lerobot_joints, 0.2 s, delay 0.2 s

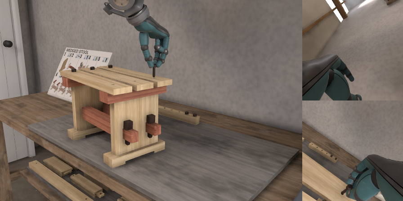R joints -55 32 -57 121 -64 -95 126, -22 -177 301, -3 -6 -100, 62 -79 3, 6, tips 15 35 125, 24 58 126, 7 55 125, -11 43 55. L joints 120 14 -95 110 -33 -27 84, 391 -264 987, 69 -72 0, 64 61 -47, 22, tips 16 -21 124, 15 -72 125, 7 -43 74, -10 -40 66. Torso joints 726. Base. Camera -875 -135 422, 96 -4 -27, -4 -100 0
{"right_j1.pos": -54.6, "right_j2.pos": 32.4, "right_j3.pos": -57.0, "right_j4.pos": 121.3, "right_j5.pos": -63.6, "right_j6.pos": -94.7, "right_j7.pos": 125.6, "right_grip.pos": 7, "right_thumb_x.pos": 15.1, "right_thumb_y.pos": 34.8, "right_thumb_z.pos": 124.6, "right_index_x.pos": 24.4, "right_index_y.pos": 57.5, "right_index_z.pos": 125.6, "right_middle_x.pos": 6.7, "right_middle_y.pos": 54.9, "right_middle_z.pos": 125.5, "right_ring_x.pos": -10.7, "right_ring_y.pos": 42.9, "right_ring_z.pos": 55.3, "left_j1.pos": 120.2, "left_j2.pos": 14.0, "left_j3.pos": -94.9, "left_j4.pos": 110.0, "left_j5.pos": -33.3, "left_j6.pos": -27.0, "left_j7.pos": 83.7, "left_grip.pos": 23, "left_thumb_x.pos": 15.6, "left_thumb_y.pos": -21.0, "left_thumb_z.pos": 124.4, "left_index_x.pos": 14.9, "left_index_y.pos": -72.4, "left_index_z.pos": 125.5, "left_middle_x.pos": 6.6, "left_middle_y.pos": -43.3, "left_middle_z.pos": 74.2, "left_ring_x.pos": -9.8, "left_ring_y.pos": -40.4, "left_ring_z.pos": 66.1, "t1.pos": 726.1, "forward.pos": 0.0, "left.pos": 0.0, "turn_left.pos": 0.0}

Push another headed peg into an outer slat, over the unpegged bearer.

{"right_j1.pos": -54.2, "right_j2.pos": 32.1, "right_j3.pos": -56.8, "right_j4.pos": 120.4, "right_j5.pos": -63.3, "right_j6.pos": -94.2, "right_j7.pos": 126.0, "right_grip.pos": 0, "right_thumb_x.pos": 16.1, "right_thumb_y.pos": 49.8, "right_thumb_z.pos": 119.7, "right_index_x.pos": 22.1, "right_index_y.pos": 48.0, "right_index_z.pos": 122.1, "right_middle_x.pos": 5.8, "right_middle_y.pos": 48.4, "right_middle_z.pos": 122.1, "right_ring_x.pos": -10.8, "right_ring_y.pos": 42.9, "right_ring_z.pos": 55.3, "left_j1.pos": 120.2, "left_j2.pos": 14.0, "left_j3.pos": -94.9, "left_j4.pos": 110.0, "left_j5.pos": -33.3, "left_j6.pos": -27.0, "left_j7.pos": 83.7, "left_grip.pos": 23, "left_thumb_x.pos": 15.6, "left_thumb_y.pos": -21.0, "left_thumb_z.pos": 124.4, "left_index_x.pos": 14.9, "left_index_y.pos": -72.4, "left_index_z.pos": 125.5, "left_middle_x.pos": 6.6, "left_middle_y.pos": -43.3, "left_middle_z.pos": 74.2, "left_ring_x.pos": -9.8, "left_ring_y.pos": -40.4, "left_ring_z.pos": 66.1, "t1.pos": 726.1, "forward.pos": 0.0, "left.pos": 0.0, "turn_left.pos": 0.0}
